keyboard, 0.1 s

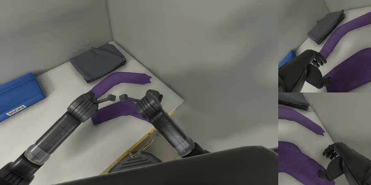R 51 581 312, 1 100 2, 30 -3 96, 49, tips 15 15 124, 21 79 126, 4 79 125, -13 80 122, -28 82 110. L -215 580 299, -1 100 2, 39 2 -92, 46, tips 15 -16 124, 21 -78 125, 4 -77 125, -13 -78 122, -27 -80 109. Base. Head -10 56. Camera 1433, 0 83 55, 100 0 0

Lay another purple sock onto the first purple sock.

R> a4 r1 w17 q1 L> a2 r2 w9 q1
